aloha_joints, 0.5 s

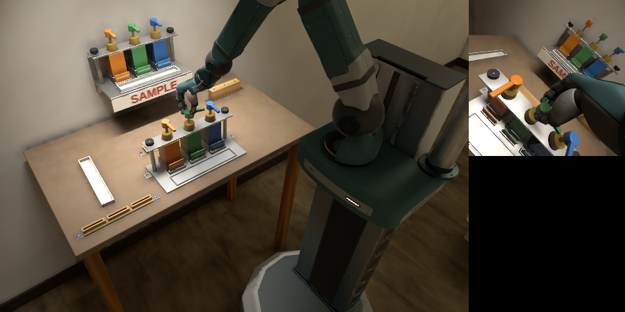R joints 73 27 122 -5 9, 233 -488 1031, 9 3 -100, 17 -99 -1, 20, tips 16 28 125, 21 63 126, 4 64 125. Torso joints 751. Base. Camera 709 362 1720, -46 -58 -67, -79 61 2
[1.269, 0.465, 2.130, -0.095, 0.164, 0.21, 0.016, 0.028, 0.125, 0.021, 0.063, 0.126, 0.004, 0.064, 0.125, 0.751, 0.000, 0.000, 0.000]

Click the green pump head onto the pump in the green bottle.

[1.269, 0.426, 2.130, -0.056, 0.164, 0.43, 0.016, 0.018, 0.125, 0.021, 0.075, 0.126, 0.004, 0.075, 0.125, 0.751, 0.000, 0.000, 0.000]
